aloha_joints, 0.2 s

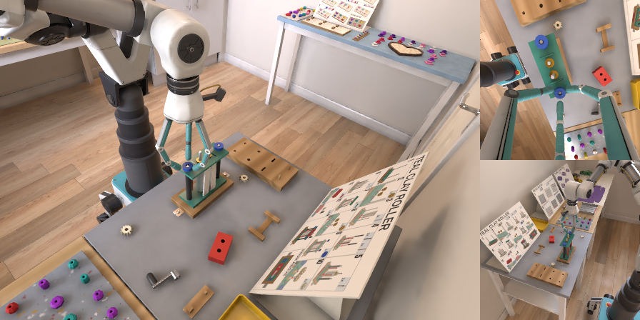R joints 134 41 -124 129 110 -69 123, 471 -141 164, 0 0 -100, 66 -75 0, 31, tips 0 -22 199, 19 11 200, -18 11 199. Torso joints 306. Base. Camera 835 -450 637, -41 60 -69, 76 64 10
[2.339, 0.718, -2.169, 2.253, 1.927, -1.196, 2.155, 0.17, 0.000, -0.022, 0.199, 0.019, 0.011, 0.200, -0.018, 0.011, 0.199, 0.306, 0.000, 0.000, 0.000]

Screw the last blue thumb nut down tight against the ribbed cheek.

[2.286, 0.743, -2.115, 2.252, 1.899, -1.239, 1.664, 0.17, 0.000, -0.021, 0.200, 0.019, 0.011, 0.200, -0.018, 0.011, 0.199, 0.307, 0.000, 0.000, 0.000]
